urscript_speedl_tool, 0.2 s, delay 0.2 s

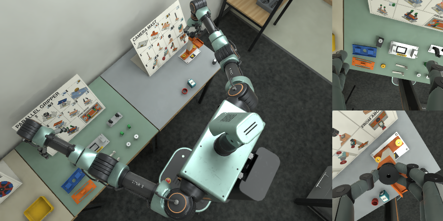R 200 1218 938, 0 100 0, 98 0 18, 23, tips 0 -20 145, 12 20 146, -12 20 146. L -491 1128 232, 0 100 0, 54 0 84, 126, tips 0 75 145, 12 -74 147, -12 -74 147. Base. Camera 1434, 3 94 33, 100 -3 0

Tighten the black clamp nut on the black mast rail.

speedl(in_tool([0.000, 0.000, 0.000, -0.01, -0.01, -0.23]), a=5) # right
rq_move(238) # right
set_thumb([0.000, -0.064, 0.038]) # right
set_index([0.000, 0.056, 0.025]) # right
set_middle([0.000, 0.056, 0.025]) # right
speedl(in_tool([0.000, 0.000, 0.000, 0.00, 0.00, 0.00]), a=5) # left
rq_move(0) # left
set_thumb([0.000, 0.000, 0.000]) # left
set_index([0.000, 0.000, 0.000]) # left
set_middle([0.000, 0.000, 0.000]) # left
set_base([0.000, 0.000, 0.00])
